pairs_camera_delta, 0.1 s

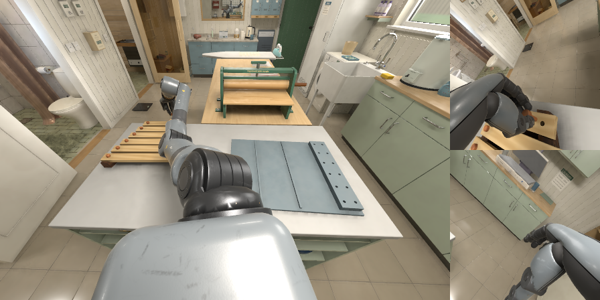R 540 236 115, 0 71 70, 99 -8 9, 96, tips 17 -13 122, 29 106 123, 6 107 125, -18 107 121. L -308 -217 883, 0 71 70, 66 53 -54, 9, tips 17 -34 123, 25 -59 124, 6 -59 124, -14 -43 56. Base. Head 83 45. Camera 585, 0 -71 -70

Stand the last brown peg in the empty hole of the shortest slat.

R: position x=+0 y=+0 z=+0 thumb thumb_x=+0 thumb_y=+0 thumb_z=+0 index index_x=+0 index_y=+0 index_z=+0 ring ring_x=+0 ring_y=+0 ring_z=+0 | L: position x=+0 y=+1 z=+1 rotation rx=+0.0 ry=-0.3 rz=-0.4 grip=-9 thumb thumb_x=+0 thumb_y=-12 thumb_z=-3 index index_x=+0 index_y=+5 index_z=-2 middle middle_x=+0 middle_y=+7 middle_z=-3 ring ring_x=+0 ring_y=+0 ring_z=+0 | base forward=+0 left=+0 turn_left=+0.0
